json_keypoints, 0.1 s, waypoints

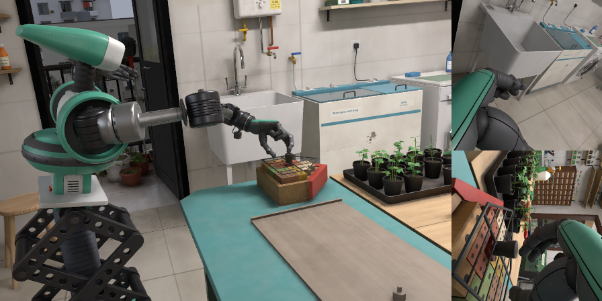R 636 -219 923, -1 -77 -63, 97 -16 17, 40, tips 15 19 124, 24 74 125, 6 75 126, -10 40 66, -21 39 59. L 323 485 1175, 76 -47 -45, -50 -87 7, 96, tips 15 12 123, 21 -106 124, 4 -106 125, -13 -107 122, -28 -104 102. Base. Camera -53 -1352 1324, 38 88 -28, 90 -42 -8
{"right": {"points": [637.7, -126.0, 998.4, 607.0, -214.2, 917.3, 665.6, -223.6, 927.7], "thumb": [14.9, 19.1, 124.1], "index": [24.0, 73.7, 125.0], "middle": [6.2, 74.9, 125.7], "ring": [-9.6, 39.9, 65.8], "little": [-21.4, 38.8, 59.4]}, "left": {"points": [231.3, 541.6, 1228.7, 293.8, 434.9, 1179.1, 351.3, 535.3, 1171.1], "thumb": [15.0, 12.0, 123.1], "index": [21.1, -105.6, 124.2], "middle": [4.0, -106.2, 125.3], "ring": [-12.6, -106.9, 121.5], "little": [-28.1, -104.4, 102.2]}, "base": [0.0, 0.0, 0.000]}

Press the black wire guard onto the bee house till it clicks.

{"right": {"points": [639.3, -124.9, 997.8, 608.5, -213.4, 916.9, 667.6, -222.8, 927.4], "thumb": [14.8, 19.2, 124.1], "index": [23.9, 73.8, 125.0], "middle": [6.2, 75.0, 125.6], "ring": [-9.6, 39.9, 65.9], "little": [-21.0, 38.9, 58.8]}, "left": {"points": [231.2, 542.5, 1228.6, 293.7, 435.8, 1178.9, 351.0, 536.3, 1170.6]}, "base": [0.3, 0.4, 0.000]}
